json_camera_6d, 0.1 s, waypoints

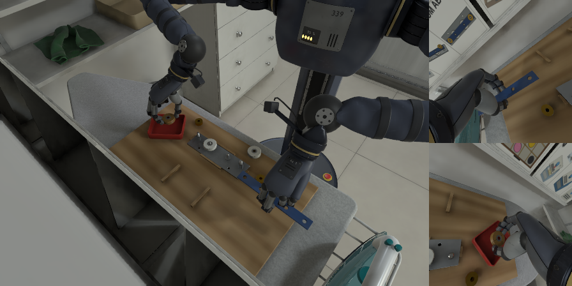R -141 -81 823, 5 63 78, -94 29 -17, 33, tips 15 24 124, 24 72 126, 6 72 125, -10 42 56, -22 41 51. L 134 124 615, 5 63 78, 66 -61 45, 20, tips 15 -29 124, 24 -64 125, 6 -65 125, -10 -43 56, -22 -42 51. Base. Camera 1536, -5 -63 -78
{"right": {"position": [-0.141, -0.081, 0.823], "rotation": [0.338, 0.720, -0.606, -0.940, 0.294, -0.174], "gripper": 0.033, "thumb": [0.015, 0.024, 0.124], "index": [0.024, 0.072, 0.126], "middle": [0.006, 0.072, 0.125], "ring": [-0.010, 0.042, 0.056], "little": [-0.022, 0.041, 0.051]}, "left": {"position": [0.134, 0.124, 0.615], "rotation": [-0.753, -0.488, 0.441, 0.656, -0.607, 0.448], "gripper": 0.020, "thumb": [0.015, -0.029, 0.124], "index": [0.024, -0.064, 0.125], "middle": [0.006, -0.065, 0.125], "ring": [-0.010, -0.043, 0.056], "little": [-0.022, -0.042, 0.051]}, "base": [0.000, 0.000, 0.000]}

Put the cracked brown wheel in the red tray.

{"right": {"position": [-0.150, -0.083, 0.828], "rotation": [0.301, 0.734, -0.609, -0.952, 0.265, -0.152], "gripper": 0.019, "thumb": [0.016, 0.034, 0.122], "index": [0.024, 0.066, 0.124], "middle": [0.006, 0.067, 0.124], "ring": [-0.009, 0.041, 0.058], "little": [-0.021, 0.041, 0.052]}, "left": {"position": [0.134, 0.123, 0.615], "rotation": [-0.753, -0.489, 0.441, 0.656, -0.608, 0.446], "gripper": 0.006, "thumb": [0.017, -0.037, 0.122], "index": [0.023, -0.062, 0.124], "middle": [0.006, -0.061, 0.123], "ring": [-0.010, -0.043, 0.056], "little": [-0.022, -0.042, 0.051]}, "base": [0.000, 0.000, 0.000]}
